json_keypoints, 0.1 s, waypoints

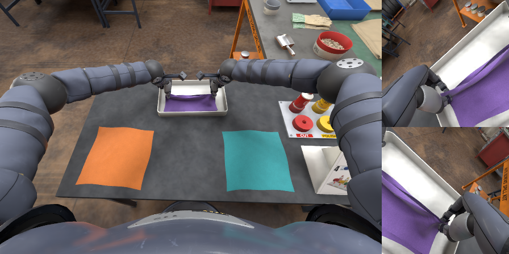R 649 -106 895, -14 0 -99, 98 15 -14, 0, tips 15 35 124, 17 50 125, 7 45 63, -10 43 56, -22 42 51. L 644 105 896, -14 0 -99, -99 9 14, 0, tips 16 -39 123, 16 -54 124, 7 -45 63, -10 -43 56, -22 -41 51. Base. Head 0 60. Camera 117 0 1504, 50 0 -87, 0 -100 0
{"right": {"points": [665.9, -105.7, 1014.2, 638.9, -107.5, 896.9, 658.5, -104.6, 894.0], "thumb": [14.6, 35.3, 123.8], "index": [17.2, 49.5, 124.9], "middle": [6.7, 45.1, 62.8], "ring": [-10.1, 43.0, 56.0], "little": [-21.9, 42.1, 50.9]}, "left": {"points": [660.8, 105.4, 1014.3, 633.7, 106.0, 896.9, 653.4, 104.1, 894.1], "thumb": [15.7, -38.9, 123.4], "index": [16.5, -53.9, 124.3], "middle": [6.8, -44.8, 63.0], "ring": [-10.1, -42.7, 55.8], "little": [-21.6, -41.3, 51.1]}, "base": [0.0, 0.0, 0.000], "head": [-0.001, 1.049]}

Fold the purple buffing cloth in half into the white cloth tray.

{"right": {"points": [671.4, -105.7, 1012.0, 643.9, -107.5, 894.7, 663.5, -104.6, 891.8], "thumb": [18.6, 62.6, 112.4], "index": [22.0, 23.6, 110.8], "middle": [6.7, 43.8, 63.3], "ring": [-10.7, 42.4, 55.6], "little": [-21.5, 42.1, 50.9]}, "left": {"points": [665.7, 105.4, 1012.1, 638.7, 106.0, 894.7, 658.4, 104.1, 891.9], "thumb": [18.3, -63.0, 112.9], "index": [21.5, -29.9, 112.2], "middle": [6.7, -44.5, 63.4], "ring": [-10.6, -42.2, 56.1], "little": [-20.9, -40.5, 51.8]}, "base": [0.1, 0.0, 0.001], "head": [-0.001, 1.047]}
